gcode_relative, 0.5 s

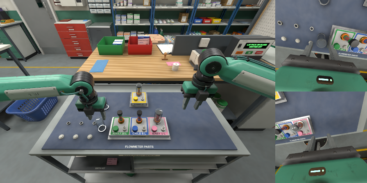R 457 -231 204, -2 1 -100, -1 -100 -1, 42. L 456 198 124, 2 0 -100, -1 -100 0, 58. Base. Head 0 41. Camera 139 0 569, 75 0 -66, 0 -100 0

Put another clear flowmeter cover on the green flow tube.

T2 G91 G1 X0.4 Y-1.3 Z-44.4
